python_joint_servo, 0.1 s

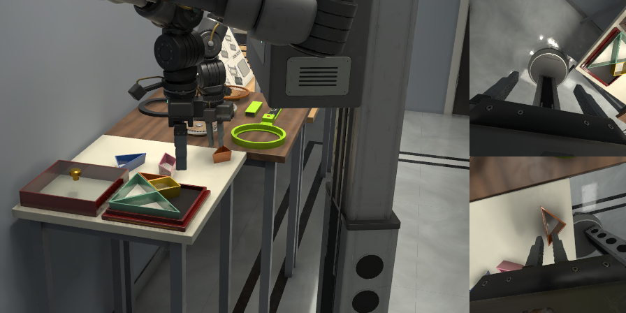R joints 49 86 -113 111 -32 -19 35, 168 -531 60, -8 3 -100, -94 34 9, 18. L joints 104 -1 -112 141 -65 -7 -133, 290 77 285, 0 0 -100, 0 -100 0, 110. Torso joints 884. Camera 327 1362 821, -10 -91 -39, -99 10 2
right.servo_j([0.847, 1.493, -1.977, 1.943, -0.559, -0.334, 0.605])
right.gripper.move(0.018)
left.servo_j([1.819, -0.011, -1.950, 2.458, -1.135, -0.126, -2.318])
left.gripper.move(0.110)
torso.move(0.884)

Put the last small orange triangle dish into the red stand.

right.servo_j([0.830, 1.505, -1.981, 1.902, -0.540, -0.293, 0.621])
left.servo_j([1.818, -0.010, -1.951, 2.458, -1.135, -0.126, -2.319])
